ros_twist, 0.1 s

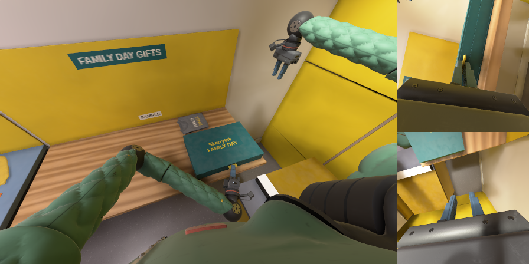R 665 -645 399, 0 0 -100, 100 1 0, 30. L 396 -315 48, 87 -49 -1, -1 0 -100, 5. Base. Head -18 48. Camera 136 -34 724, 63 -20 -75, -31 -95 0

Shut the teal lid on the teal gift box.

right_twist: {linear: {x: 0.000, y: 0.000, z: 0.000}, angular: {x: 0.00, y: 0.00, z: 0.00}}
right_gripper: {position: 0.030}
left_twist: {linear: {x: -0.004, y: 0.002, z: -0.009}, angular: {x: 0.00, y: -0.04, z: 0.00}}
left_gripper: {position: 0.008}
cmd_vel: {linear: {x: 0.000, y: 0.000}, angular: {z: 0.00}}
head: {pan: 0.00, tilt: 0.00}
